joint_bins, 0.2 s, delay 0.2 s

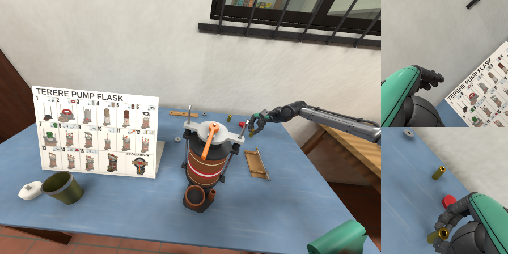R joints 121 87 -120 90 82 -40 15, 547 -525 56, 0 0 -100, 99 -13 0, 10, tips 16 33 124, 25 57 125, 6 59 125, -10 40 60, -21 40 55. L joints 76 75 0 99 106 -96 -7, 432 370 471, 30 -21 -93, -76 54 -36, 96, tips 15 12 123, 21 -106 124, 4 -106 125, -13 -107 122, -28 -104 102. Torso joints 161. Base. Head -19 27. Camera 190 -30 470, 71 -29 -64, -31 -95 8

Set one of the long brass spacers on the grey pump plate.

129 128 129 129 128 126 128 0 129 132 127 128 126 128 128 127 127 128 128 127 128 129 127 128 128 128 128 128 128 128 255 128 128 128 128 128 128 128 128 128 128 128 128 128 128 128 128 128 128 128 128 128
